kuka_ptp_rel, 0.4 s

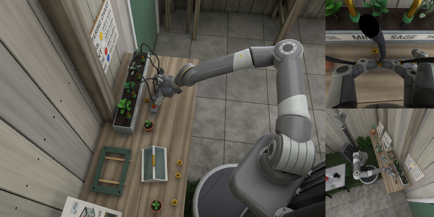R joints 62 81 71 110 83 -39 -52, 709 -5 57, 55 30 -78, 50 -87 1, 6, tips 0 -17 157, 30 94 176, 0 13 160, -30 98 175. Torso joints 796. Base. Camera 164 471 1150, 36 -35 -87, -73 -68 -3

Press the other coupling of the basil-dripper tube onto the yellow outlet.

PTP_REL {A1 -0.42, A2 0.97, A3 -0.98, A4 -0.71, A5 -1.33, A6 0.63, A7 0.06}
GRIP(0.0)
